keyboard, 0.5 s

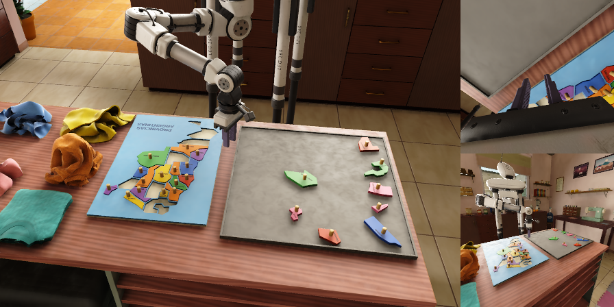R 2 782 1007, 0 100 0, -53 0 -85, 28. Base. Camera 1631, 0 64 77, 100 -1 0

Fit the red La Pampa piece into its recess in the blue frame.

> d130 w11
